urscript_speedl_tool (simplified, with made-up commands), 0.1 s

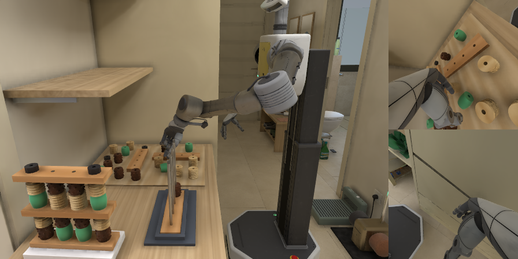R 249 558 1602, 38 93 0, -93 38 0, 104, tips 9 -10 133, 25 112 135, 7 113 135, -11 113 131. L -115 436 998, -35 85 -39, 35 -26 -90, 31, tips 13 -18 134, 16 -83 135, 7 -47 81, -11 -43 72. Base. Camera 1400, 0 31 95, 100 1 0

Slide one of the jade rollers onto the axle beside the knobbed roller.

right: speedl(in_tool([0.000, 0.000, 0.000, 0.00, 0.00, 0.00]), a=5)
right: rq_move(0)
right: set_thumb([0.000, 0.000, 0.000])
right: set_index([0.000, 0.000, 0.000])
right: set_middle([0.000, 0.000, 0.000])
right: set_ring([0.000, 0.000, 0.000])
left: speedl(in_tool([0.042, -0.027, 0.065, 0.00, 0.00, 0.00]), a=5)
left: rq_move(178)
left: set_thumb([0.000, 0.000, 0.000])
left: set_index([0.000, 0.000, 0.000])
left: set_middle([0.000, 0.000, 0.000])
left: set_ring([0.000, 0.000, 0.000])
set_base([0.000, 0.000, 0.00])
